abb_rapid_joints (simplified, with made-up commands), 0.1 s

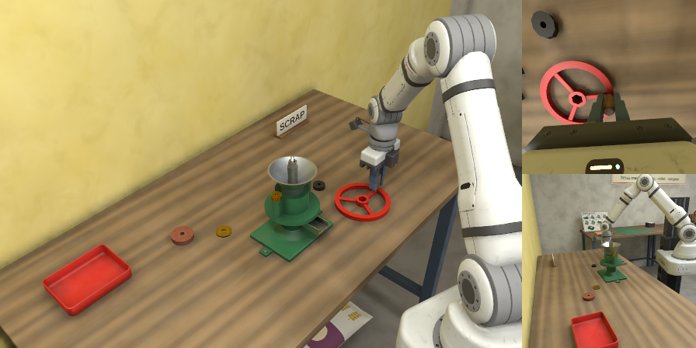R joints 108 38 104 0 38 -36, -105 -507 853, 0 0 -100, -95 -32 0, 17. Torso joints 481. Base. Camera 644 321 1709, -35 -72 -60, -88 46 -3
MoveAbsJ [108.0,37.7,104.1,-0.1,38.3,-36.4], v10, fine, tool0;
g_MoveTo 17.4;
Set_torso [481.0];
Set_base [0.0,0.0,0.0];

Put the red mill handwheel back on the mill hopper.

MoveAbsJ [108.0,34.5,103.7,0.2,42.1,-36.6], v150, fine, tool0;
g_MoveTo 1.1;
Set_base [0.1,0.0,0.0];
